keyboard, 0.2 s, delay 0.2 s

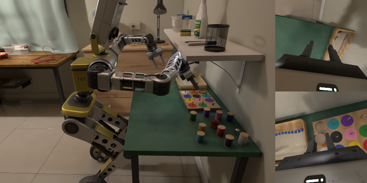R 335 426 993, 57 82 -1, -2 0 -100, 29. L 158 382 1306, 42 91 -3, 90 -42 -6, 49. Base. Camera 1212, -1 42 91, 100 3 0

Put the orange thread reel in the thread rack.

R> f4 x29
